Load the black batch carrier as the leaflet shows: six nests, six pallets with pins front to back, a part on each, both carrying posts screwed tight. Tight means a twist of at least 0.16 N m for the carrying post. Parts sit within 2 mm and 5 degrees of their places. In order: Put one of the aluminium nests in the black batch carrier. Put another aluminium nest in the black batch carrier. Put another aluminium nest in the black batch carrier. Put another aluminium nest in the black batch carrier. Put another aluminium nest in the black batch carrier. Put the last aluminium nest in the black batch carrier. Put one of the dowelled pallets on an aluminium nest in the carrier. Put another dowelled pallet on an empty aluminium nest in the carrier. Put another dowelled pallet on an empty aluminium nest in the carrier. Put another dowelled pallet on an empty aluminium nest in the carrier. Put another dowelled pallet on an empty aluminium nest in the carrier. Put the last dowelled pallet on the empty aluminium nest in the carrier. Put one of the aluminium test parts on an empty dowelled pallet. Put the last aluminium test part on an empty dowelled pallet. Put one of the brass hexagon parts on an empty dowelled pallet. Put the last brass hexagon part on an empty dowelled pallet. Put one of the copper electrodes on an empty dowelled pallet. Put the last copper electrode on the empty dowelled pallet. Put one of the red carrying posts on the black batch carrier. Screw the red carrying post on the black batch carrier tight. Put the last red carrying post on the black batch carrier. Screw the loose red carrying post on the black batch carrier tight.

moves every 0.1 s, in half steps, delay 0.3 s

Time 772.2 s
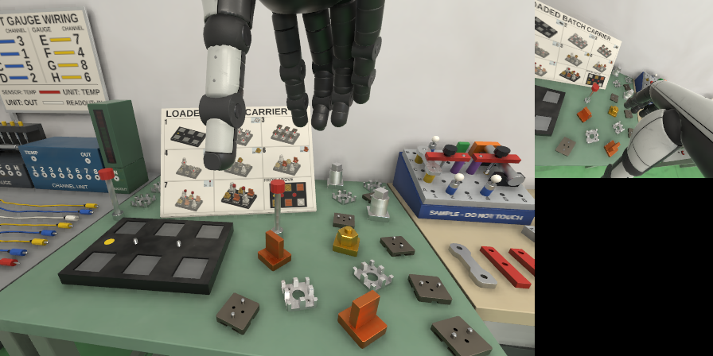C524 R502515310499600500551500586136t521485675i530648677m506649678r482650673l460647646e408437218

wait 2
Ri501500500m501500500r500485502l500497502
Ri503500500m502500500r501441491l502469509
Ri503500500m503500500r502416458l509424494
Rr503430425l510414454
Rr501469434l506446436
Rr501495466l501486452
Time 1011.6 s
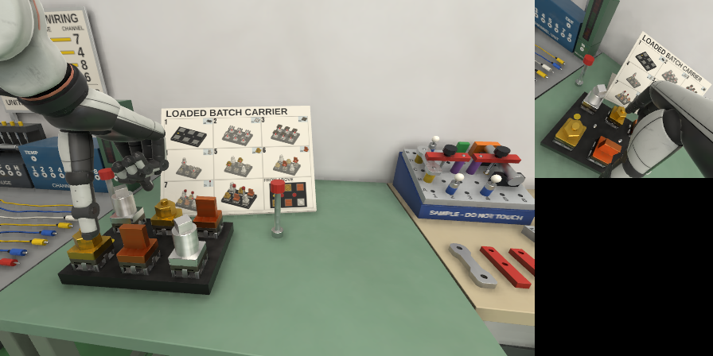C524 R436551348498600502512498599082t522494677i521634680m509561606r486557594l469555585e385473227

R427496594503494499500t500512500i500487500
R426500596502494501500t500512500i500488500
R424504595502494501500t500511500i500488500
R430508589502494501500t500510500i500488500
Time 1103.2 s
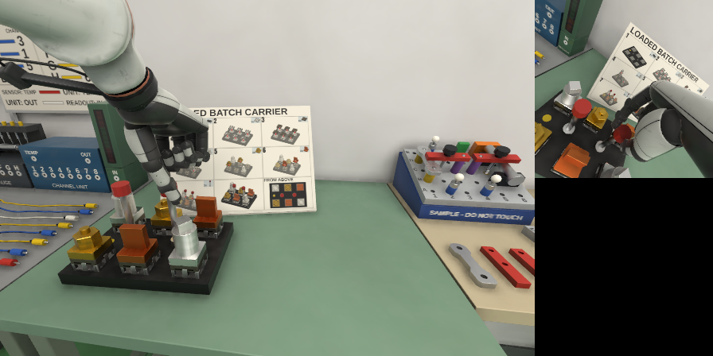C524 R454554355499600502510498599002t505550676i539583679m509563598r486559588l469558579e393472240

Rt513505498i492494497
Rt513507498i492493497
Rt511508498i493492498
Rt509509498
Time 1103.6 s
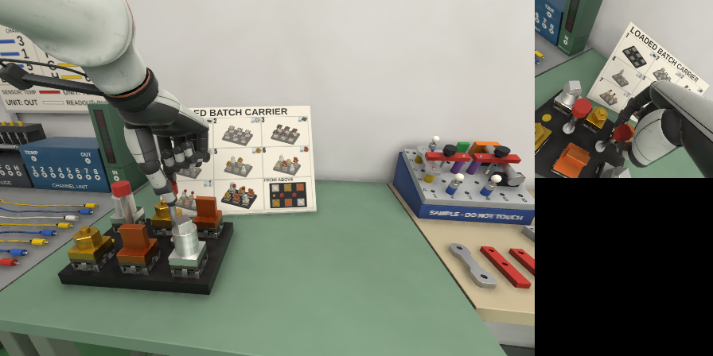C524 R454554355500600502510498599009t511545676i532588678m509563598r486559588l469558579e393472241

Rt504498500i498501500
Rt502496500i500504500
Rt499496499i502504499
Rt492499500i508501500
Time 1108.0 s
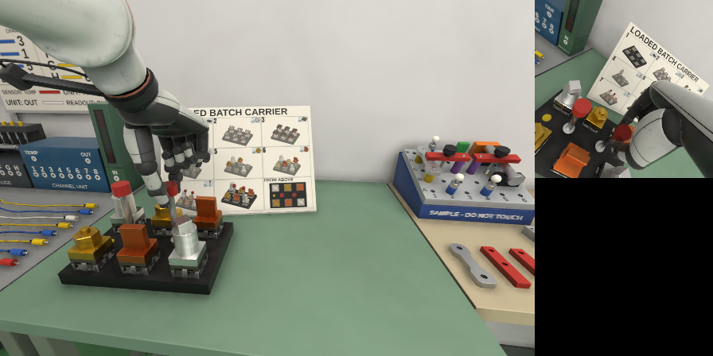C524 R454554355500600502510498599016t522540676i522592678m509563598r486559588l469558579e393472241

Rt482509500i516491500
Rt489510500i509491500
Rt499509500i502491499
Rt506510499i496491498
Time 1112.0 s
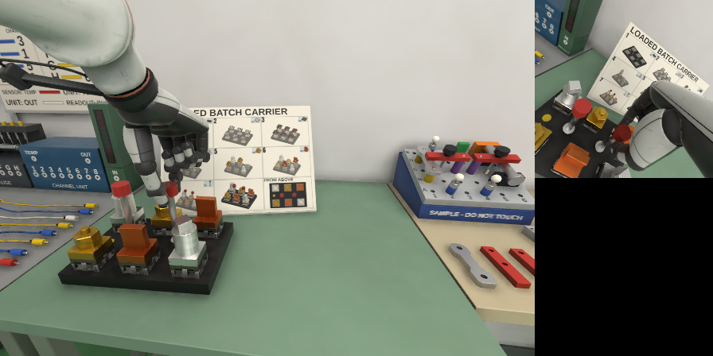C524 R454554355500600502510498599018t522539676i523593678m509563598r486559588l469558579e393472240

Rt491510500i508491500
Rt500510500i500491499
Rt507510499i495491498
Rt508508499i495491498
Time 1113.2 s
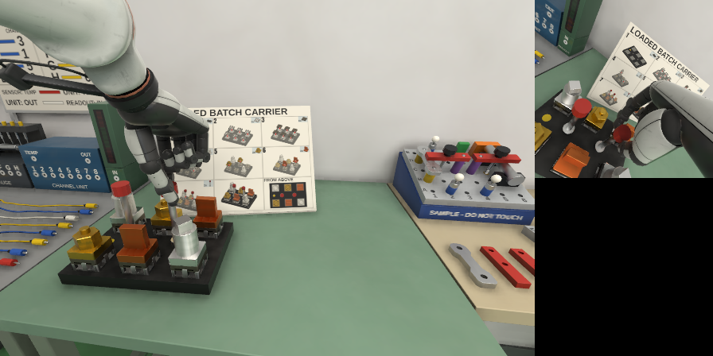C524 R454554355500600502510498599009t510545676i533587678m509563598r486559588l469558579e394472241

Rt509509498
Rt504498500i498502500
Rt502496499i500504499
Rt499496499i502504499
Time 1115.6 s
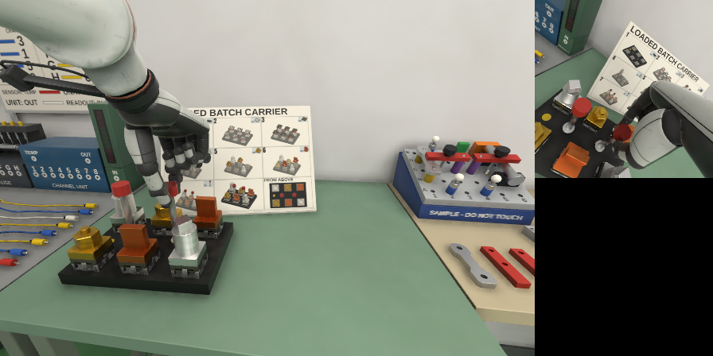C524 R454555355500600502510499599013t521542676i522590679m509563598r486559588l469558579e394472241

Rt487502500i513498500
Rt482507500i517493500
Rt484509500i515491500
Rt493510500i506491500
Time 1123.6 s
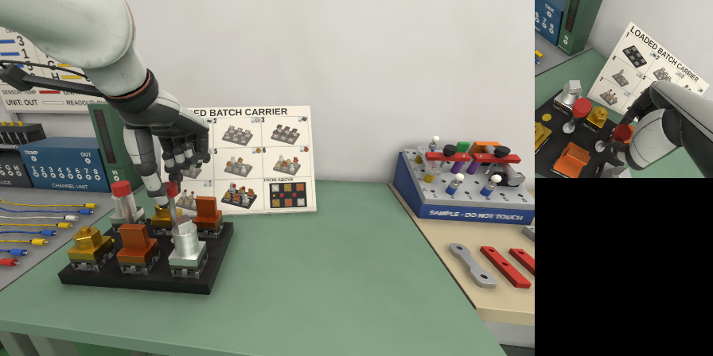C524 R454555355499600502510498599017t522540676i523593678m509563598r486559588l469558579e393472241

Rt488510499i512491499
Rt497509500i504491499
Rt504509500i496491499
Rt508509499i494491498
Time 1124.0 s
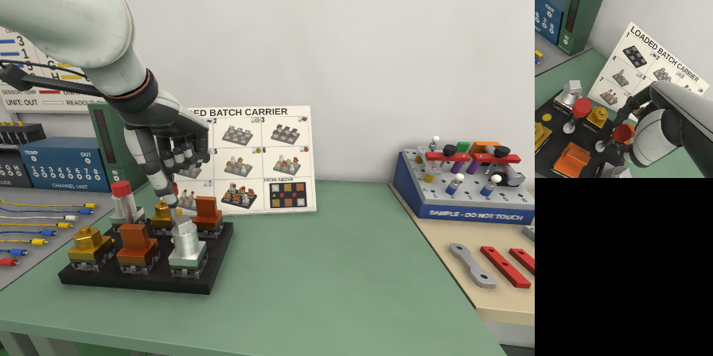C524 R454555355500600502510498599007t502546676i542586678m509563598r486559588l469558579e393472241

Rt508505500i495493499
Rt508504500i495494498
Rt509504500i494495498
Rt511503499i493496497
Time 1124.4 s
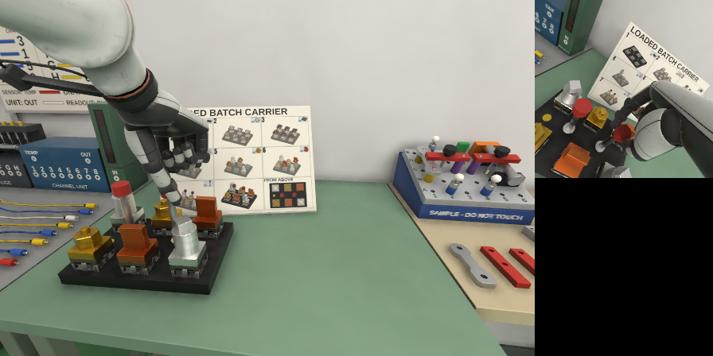C524 R454554355499600502510498599001t503551676i540582678m509563598r486559588l469558579e393472241

Rt513504498i492495497
Rt513504498i491495497
Rt513506498i492493497
Rt511507498i493492498
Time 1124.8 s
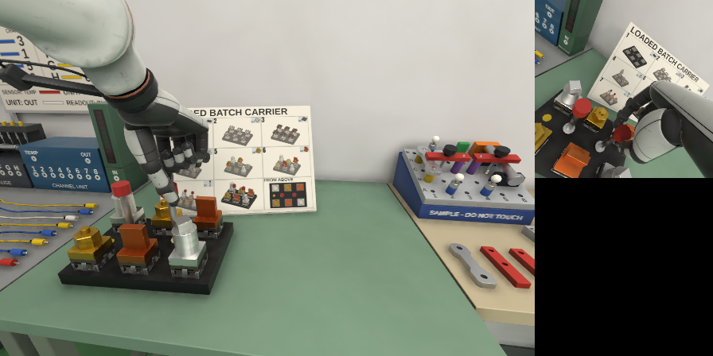C524 R454555355500600502510498599008t509546676i534587679m509563598r486559588l469558579e393472241

Rt509509498i495491498
Rt505499499i497500499
Rt502496499i499503499
Ri501504499
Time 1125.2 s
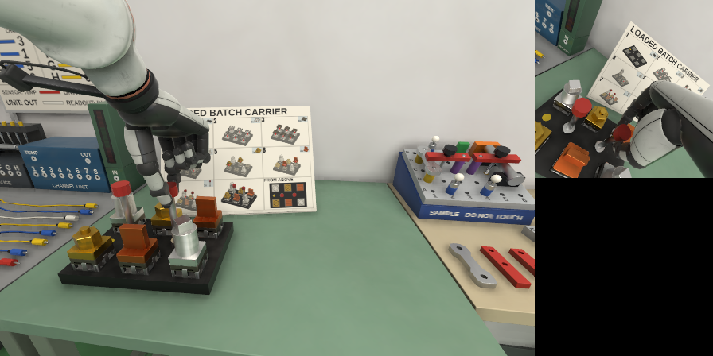C524 R454555355500600502510498599013t519543677i524590679m509563598r486559588l469558579e394472241

Rt494498500i505502500
Rt487502500i512498500
Rt482507500i517493500
Rt484509500i515491500
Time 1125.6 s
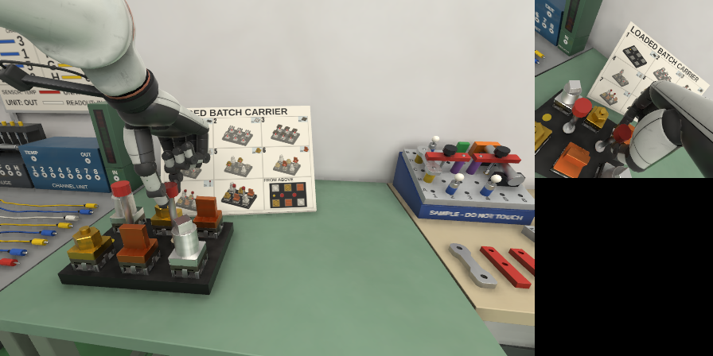C524 R454555355500600502510498599018t521539676i523593678m509563598r486559588l469558579e393472241

Rt493509500i507491500
Rt502510500i499491499
Rt507510499i494490498
Rt508506500
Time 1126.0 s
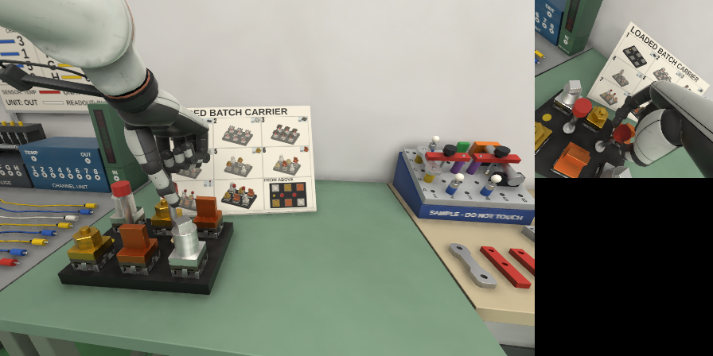C524 R454555355500600502510498599006t501547676i543585678m509563598r486559588l469558579e393472241

Rt508505500i495494498
Rt509504500i495495498
Rt510503499i493496498
Rt512503498i492496497
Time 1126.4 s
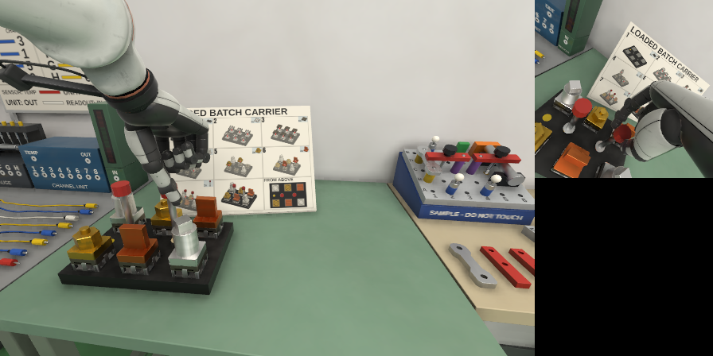C524 R454554355500600502510498599001t504551676i540582678m509563598r486559588l469558579e393472241

Rt513504498i491495497
Rt513505498i492494497
Rt512507498i493492497
Rt510508498i494491498
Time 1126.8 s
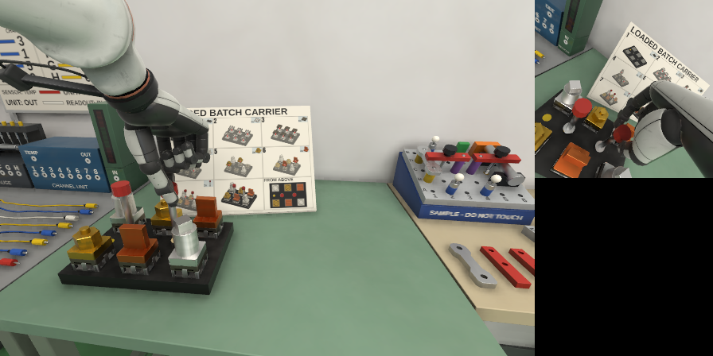C524 R454555355500600502510498599008t509546676i533587679m509563598r486559588l469558579e393472241

Rt506500500i496500500
Rt503498500i498502500
Rt502496499i500504499
Rt498497499i503502499
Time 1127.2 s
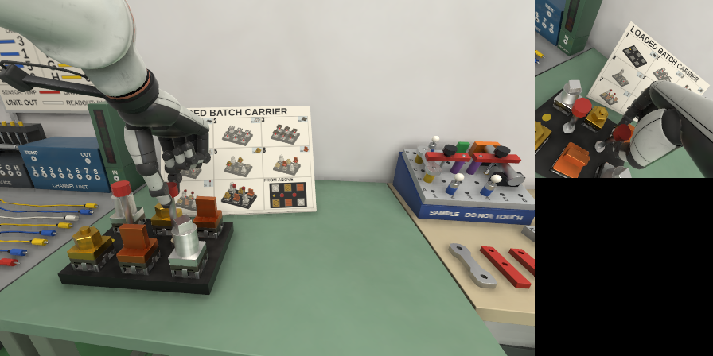C524 R454555355500600502510498599013t520542677i522590679m509563598r486559588l469558579e393472241

Rt490500500i510500500
Rt483505500i516495500
Rt482509500i516491500
Rt489510500i509491500
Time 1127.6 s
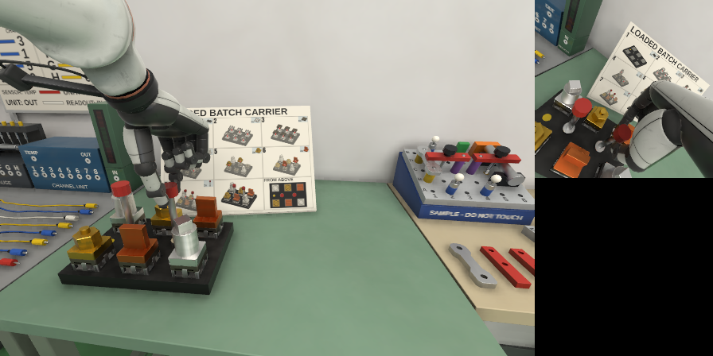C524 R454555355500600502510498599018t520539676i524593678m509563598r486559588l469558579e393472241

Rt498509500i501491499
Rt506510499i496491498
Rt508509499i495491498
Rt508505500i496493499
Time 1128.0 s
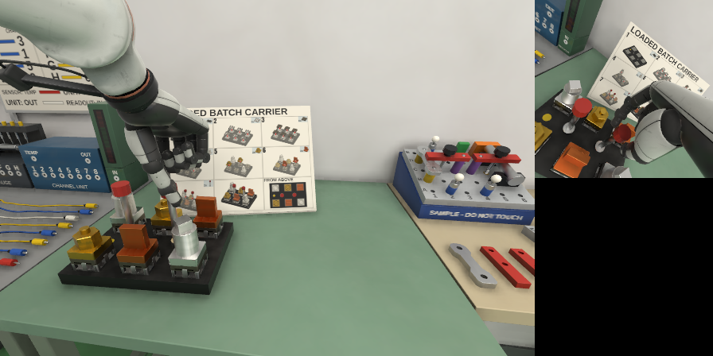C524 R454555355500600502510498599003t501549676i541583678m509563598r486559588l469558579e393472241

Ri496494498
Rt508504500i495494498
Rt509504499i495495497
Rt509504499i494495498
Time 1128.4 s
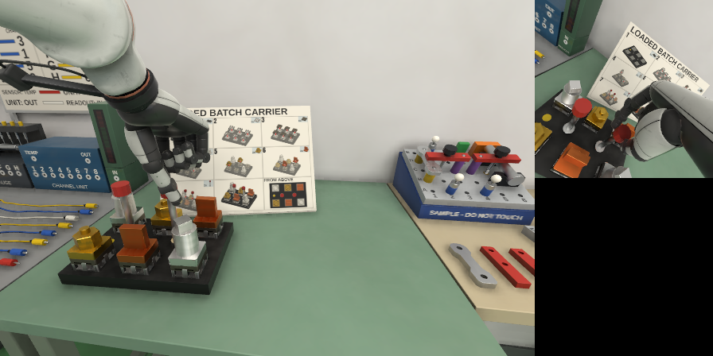C524 R454554355500600502510498599001t504551676i540582679m509563598r486559588l469558579e393472241

Rt510504499
Ri495494498
Rt509506498i496493497
Ri496493497
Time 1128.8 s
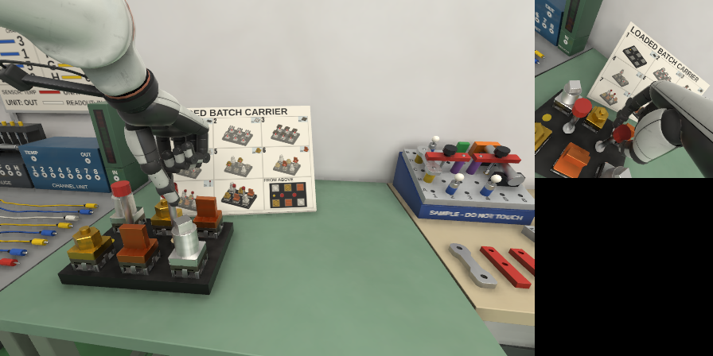C524 R454555355499600502510498599006t507547676i535586679m509563598r486559588l469558579e393472241

Rt501499499i499501499
Rt499496500i502503499
Rt498497500
Rt496499500i504500500
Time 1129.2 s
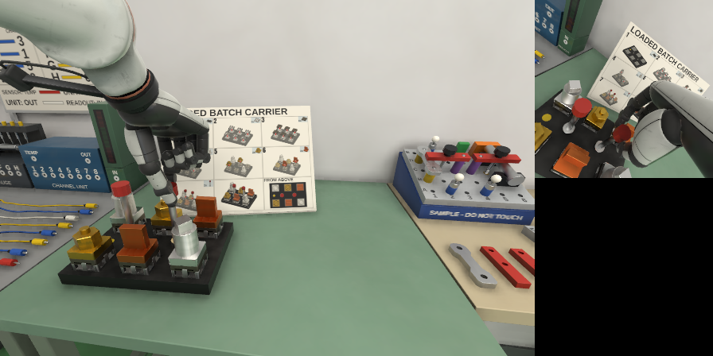C524 R454555355499600502510498599010t510545676i532588678m509563598r486559588l469558579e394472241

Rt494503500i506497500
Rt492506500i507495500
Rt495507500i506494500
Rt499507500i501494500
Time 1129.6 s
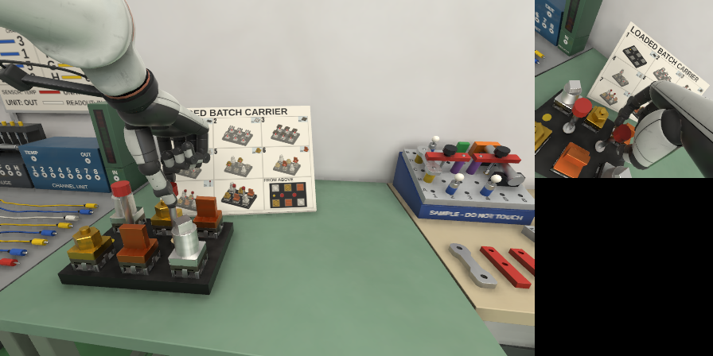C524 R454555355500600502510498599013t507542676i536590678m509563598r486559588l469558579e393472241

Rt505508500i497492499
Rt508508499i494491498
Rt508505500
Ri495494498
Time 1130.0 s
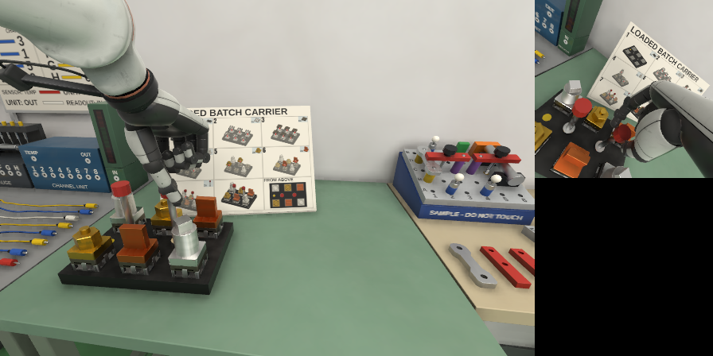C524 R454555355500600502510498599001t501550676i542583678m509563598r486559588l469558579e393472241

hold
Rt507505500
hold
Ri497493498
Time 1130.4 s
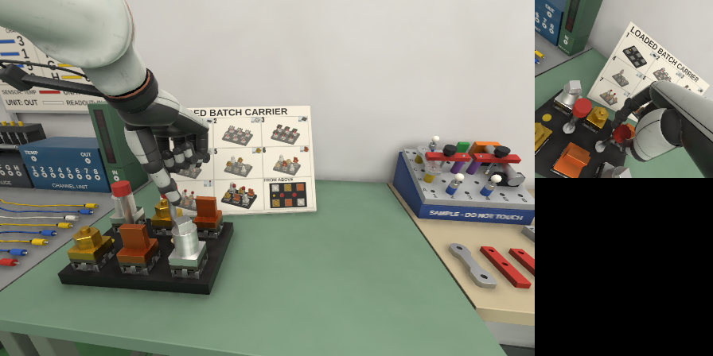C524 R454554355499600502510498599001t504550676i539583678m509563598r486559588l469558579e393472241

Rt507505500
hold
Rt507505499
Rt506507498
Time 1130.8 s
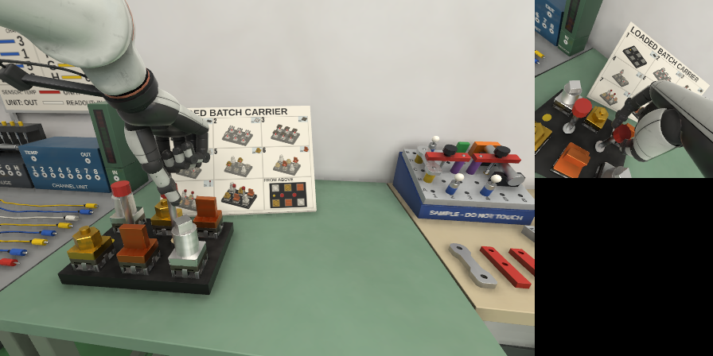C524 R454554355500600502510498599002t504550676i539584679m509563598r486559588l469558579e393472241

Rt502503499i499496498
Rt498499500i502501499
Rt497497500i502503499
Rt501494500i498505500
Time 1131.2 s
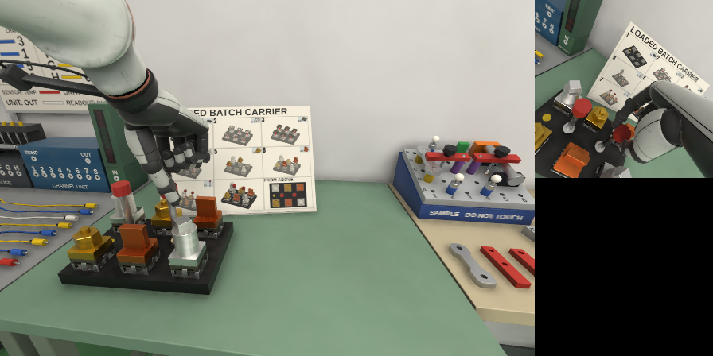C524 R454555355499600502510498599003t505549676i539584679m509563598r486559588l469558579e393472241

Rt509492500i491507500
Rt516492500i486507500
Rt516494500i486505500
R500500500t498501500i501500500m500500501
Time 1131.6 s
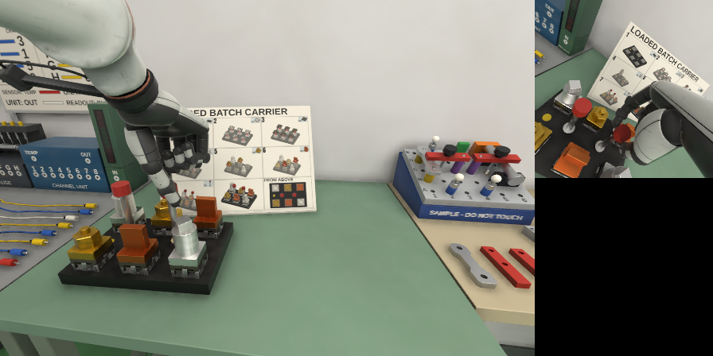C524 R454555355499600502510498599009t504545676i539588678m509563598r486559588l469558579e393472241

Rt502500500i496501500m500499506r500500503l501498503
Rt503500500i496501500m499499507l501498504
Rt507503500i493503500r500499505l501498504
R497492498t503504500i498497500
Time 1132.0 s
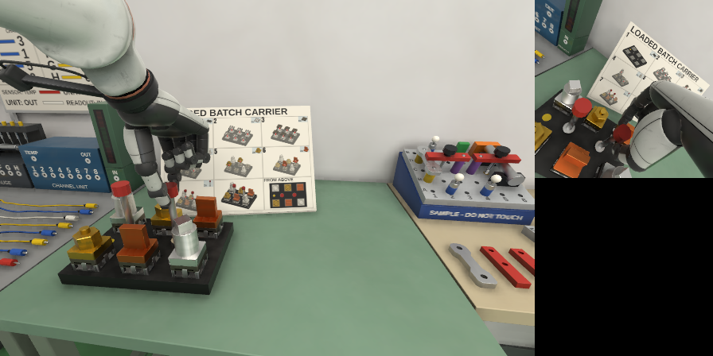C524 R454555355500600502510499599017t515540676i528593678m509563599r486559588l469558580e393472241

R495484497i499496500
R497484498t500498500i499495500
Rt500499500i499499500
Rt501509498i501490497m500500498r500500498l500500499
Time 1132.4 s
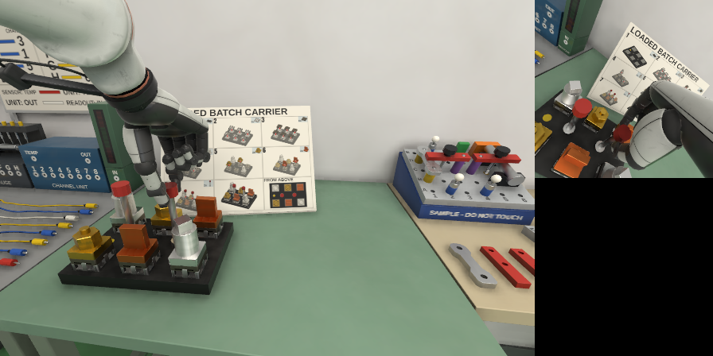C524 R454554355500600502510498599015t521541676i522594678m509562605r486557594l470555584e393472240

Rt502520495i503481494m500500495r500500496l500500496
R500500500500502500500l501501496
R500500500500514500500m500500495r500500496l501501496
R500500500501528498500m500500496r500500496l501501496
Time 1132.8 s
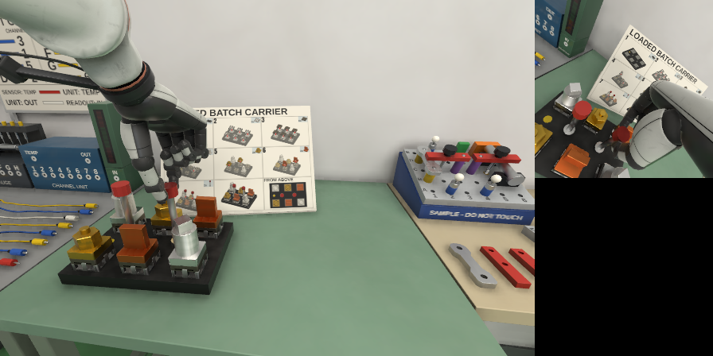C524 R453552355500600502510498599013t521542676i522591678m509562604r486557593l470555584e393472240

R500500500501534498500t502519495i502482495m500500496r499500496
R501500498500536500500t503522493i503479493m500500496r499501496l500501497
R501500498500536500500t504525492i503477492m500500496r500501496l500501497
R501500498501536498500i503476492m500500496r500501496l500501497
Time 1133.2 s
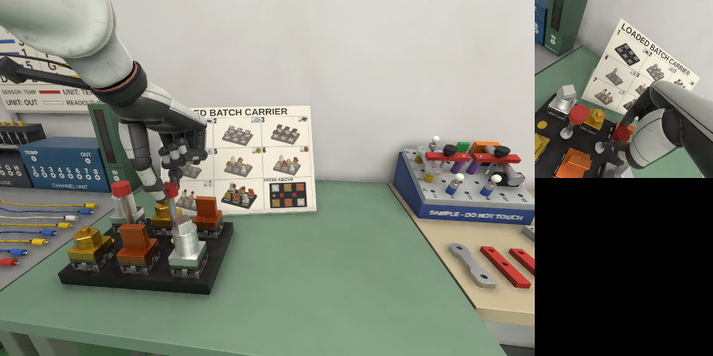C524 R453553355500600502528498596012t520543676i522590678m509562597r486557586l470557578e391472237

R501500498501536498500t505525492m500500496r500501496l500501497
R501500498499538497500t506527491i503474491m500501496
R501500498498538499500t507527491r499502498l500501498
R501498498498536499500i504475491m500501498
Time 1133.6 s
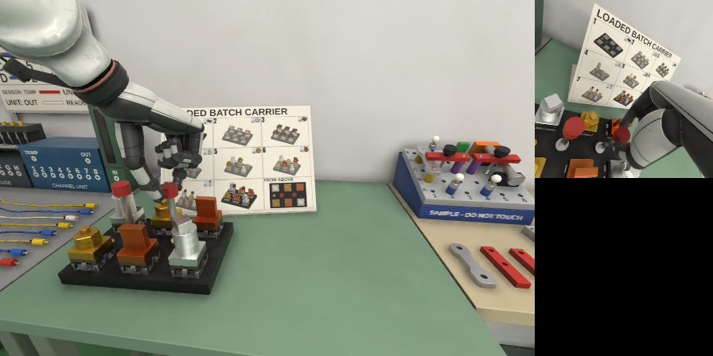C524 R453553355500600502550498587011t518544676i522590678m509562593r486558582l470558574e390472235

R501498498500500500500t509527491r499502499
hold
hold
hold
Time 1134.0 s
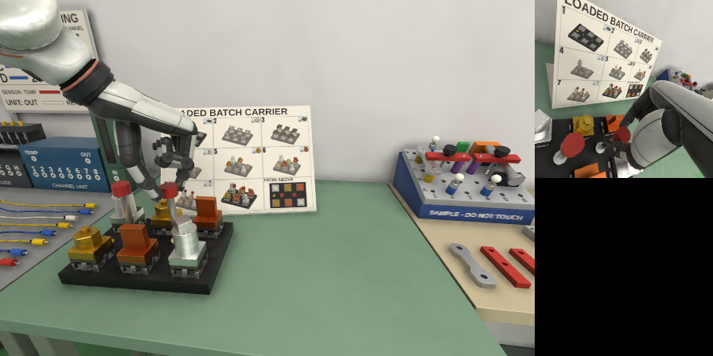C524 R453553355501600502566498575011t517544676i523590678m509564589r485560580l469559572e390472234

hold
Rt509527491
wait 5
R501500498500512500500t510527491
R501498498500522500500
R501498498500518500500
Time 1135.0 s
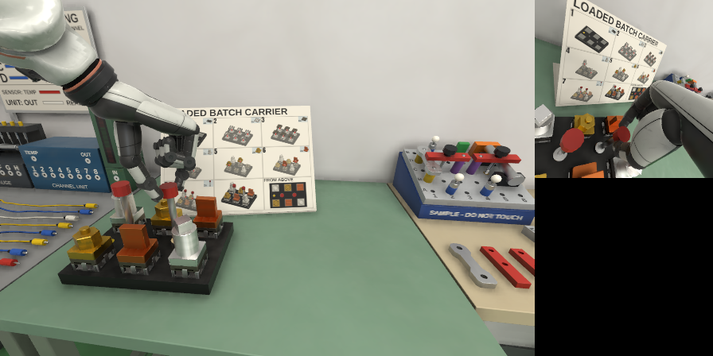C524 R453553355501600502564498577012t519544676i523590678m509564589r485561580l469559572e390472234

hold
hold
Rt511527491
hold
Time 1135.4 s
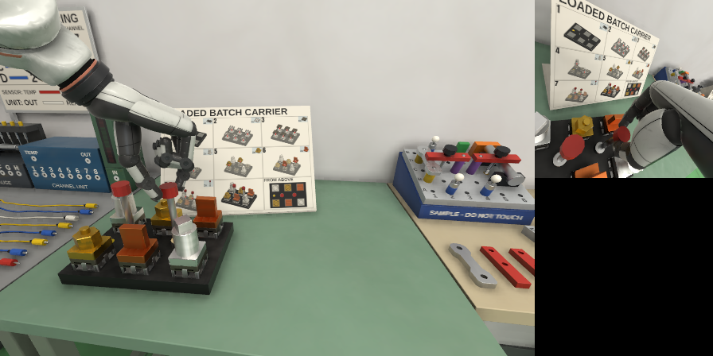C524 R453553355501600502572498570011t519544676i523590678m509564589r485561580l469559572e390472234

hold
Rt512528491
hold
Rt510522493i502480493
Rt503509498i500492498
R501496498t499500500i500501500
R502494497t499499500i500501500
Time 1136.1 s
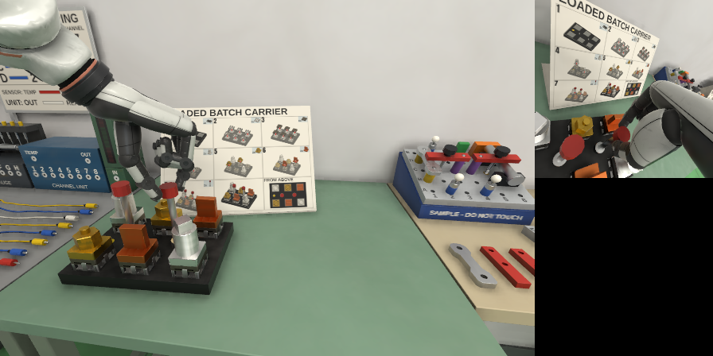C524 R453553355501600502572498570012t520544676i523590678m509564589r485561580l469559572e390472234

R502494497t499498500i500501500
Rt499498500i500501500
Rt500494500i500505500m500500502r500499501l500499501
R498498499t501491500i499510500m500499508r500500505l501498505
Ri499507500m500499508r500498505
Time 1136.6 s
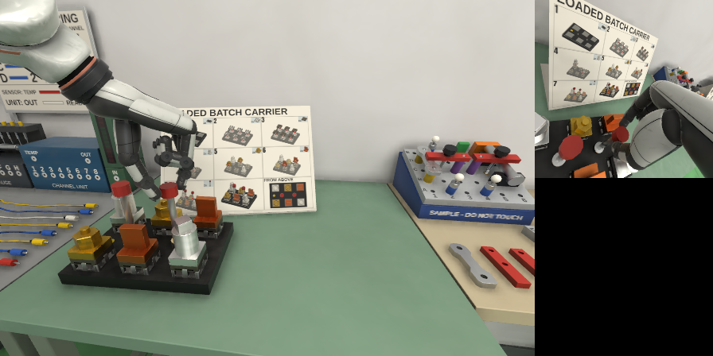C524 R454552355501600502572498569016t519541676i523593678m509564589r485561580l469559572e390472234

Rt502496500i499503500m500500509r500498509l501498508
R500498500i499500500m500500508r500498507l500499505
R500486500m500499507r500499507l500500504
R499470497r500500503l501500502
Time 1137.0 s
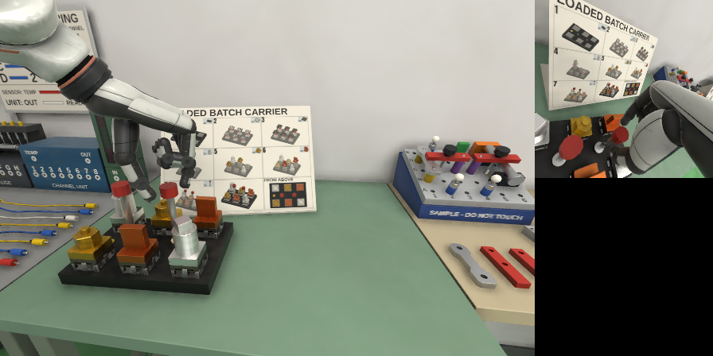C524 R453552355501600502572498569028t520532676i522601678m509563598r486558586l469557578e390472234

R490444490m500500502r500500503l501500502
R479420479l501500502
R465406464l501500502
R453404453l501499501
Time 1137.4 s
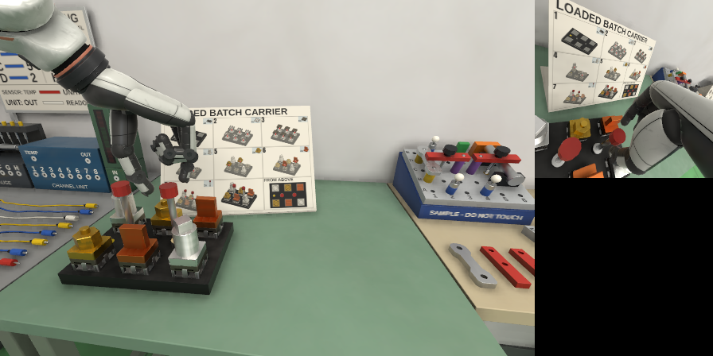C524 R453545354501600502572498569028t521532676i522601678m509562605r486557593l469556582e390472232

R446412449l500499501
R449426451
R463458463
R476484477
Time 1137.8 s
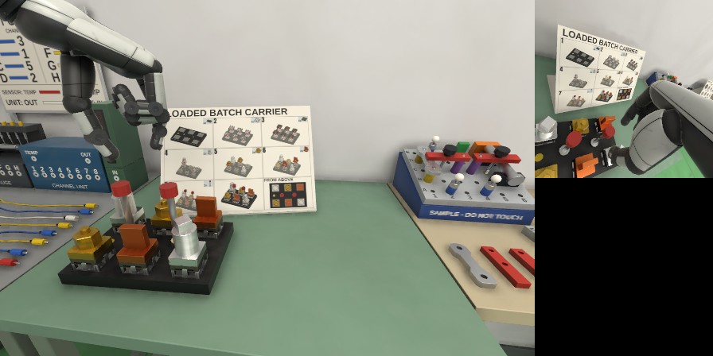C524 R445527347501600503572497569028t521532676i522601678m509562605r486557594l470556584e387474224

R490500490l501500500
hold
hold
R500500500
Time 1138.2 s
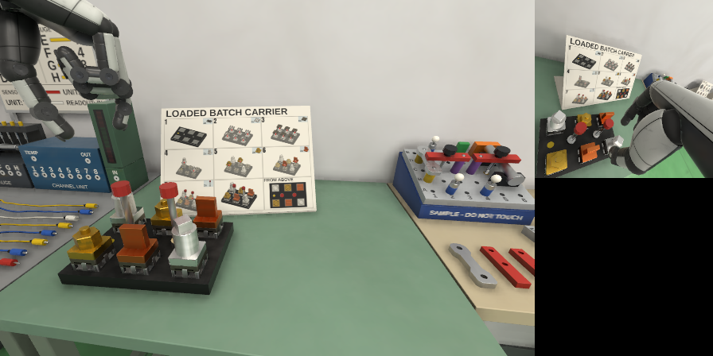C524 R437519340501600502572497569028t521532676i522601678m509562605r486557594l469555585e385476215

hold
hold
hold
hold
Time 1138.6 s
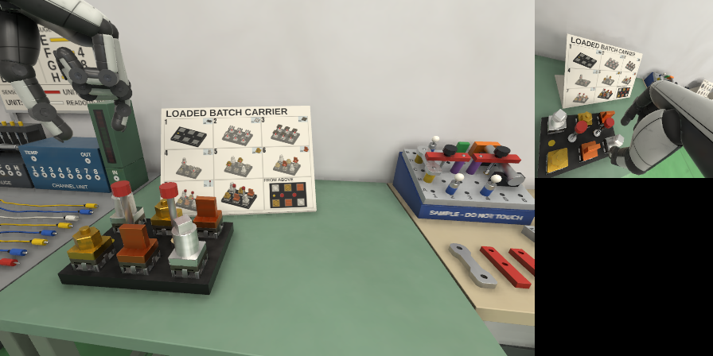C524 R437520340501600502572498569028t521532676i522601678m509562605r486557594l470555584e385476215

hold
hold
hold
hold
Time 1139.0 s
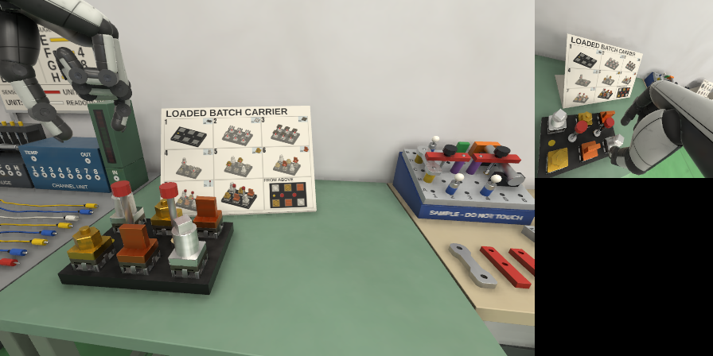C524 R437520340501600502572498569028t521532676i522601678m509562605r486557594l470555584e385476215

hold
hold
hold
hold
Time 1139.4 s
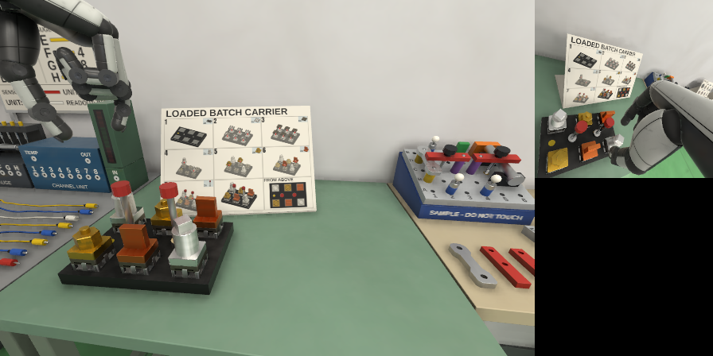C524 R437520340501600502572498569028t521532676i522601678m509562605r486557594l470555584e385476215

done
